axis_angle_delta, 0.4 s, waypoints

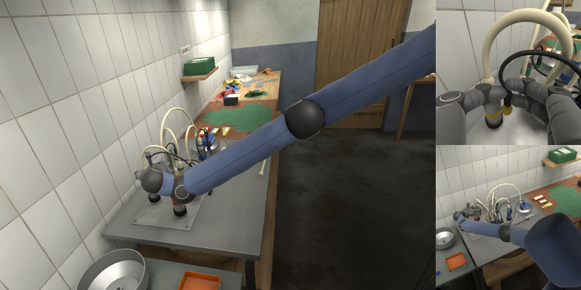R 1082 -583 179, 16 -91 -38, -99 -17 -1, 0, tips 0 -14 158, 15 3 159, -15 15 161. Base. Camera 883 288 701, -8 -88 -47, -98 15 -12

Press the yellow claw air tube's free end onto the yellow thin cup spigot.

position: 0.0 0.1 -0.9; rotation: 0.79 -0.43 0.43 0.1; thumb: 0.0 2.0 -1.3; index: 0.0 -1.4 -0.9; middle: 0.0 -2.0 -1.1
base: 0.0 0.0 0.0
